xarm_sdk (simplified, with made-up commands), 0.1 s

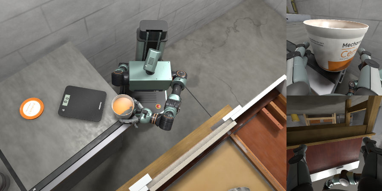R 308 -40 369, 64 76 0, -76 64 0, 126, tips 0 -81 142, 12 79 144, -12 80 144. L 442 -182 1002, -37 -92 -13, -93 37 0, 126, tips 0 72 146, 12 -71 147, -12 -71 147. Camera 880 -197 2235, -39 8 -92, 4 100 7
right.set_servo_cartesian([308.5, -40.4, 369.1, -145.8, 89.9, -96.0])
right.set_gripper_position(850)
right.move_thumb(0.0, -80.9, 142.2)
right.move_index(11.5, 78.8, 143.9)
right.move_middle(-11.5, 79.5, 143.6)
left.set_servo_cartesian([442.4, -182.1, 1001.7, 177.9, -82.5, -109.9])
left.set_gripper_position(849)
left.move_thumb(0.0, 72.2, 145.8)
left.move_index(11.5, -70.9, 146.9)
left.move_middle(-11.5, -70.9, 146.9)

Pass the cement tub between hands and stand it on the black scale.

right.set_servo_cartesian([308.5, -40.3, 368.9, -143.0, 89.8, -93.2])
right.set_gripper_position(849)
right.move_thumb(0.0, -80.8, 142.3)
right.move_index(11.5, 78.9, 144.1)
right.move_middle(-11.5, 80.1, 143.3)
left.set_servo_cartesian([434.8, -199.9, 997.6, 178.3, -82.2, -110.9])
left.set_gripper_position(800)
left.move_thumb(0.0, 67.9, 145.7)
left.move_index(11.5, -66.7, 146.8)
left.move_middle(-11.5, -66.7, 146.8)
